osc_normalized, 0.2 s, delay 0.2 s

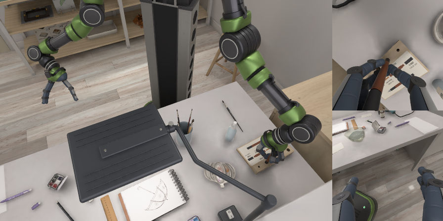R 379 -371 94, 66 35 -67, 45 -89 -3, 126, tips 0 -75 146, 12 74 147, -12 74 147. L 310 588 68, 1 14 -99, -4 -99 -14, 0, tips 0 7 144, 12 -14 146, -12 -1 144. Base. Camera 830 384 922, -55 -25 -80, -38 93 -3

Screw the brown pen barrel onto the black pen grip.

[0.000, 0.000, 0.000, 0.000, 0.000, 0.000, -1.00, 0.000, 0.000, 0.000, 0.000, 0.000, 0.000, 0.000, 0.000, 0.000, 0.000, 0.016, 0.000, 0.008, -0.004, -0.634, 1.00, 0.000, 0.000, 0.000, 0.000, 0.000, 0.000, 0.000, 0.000, 0.000, 0.000, 0.000, 0.000]
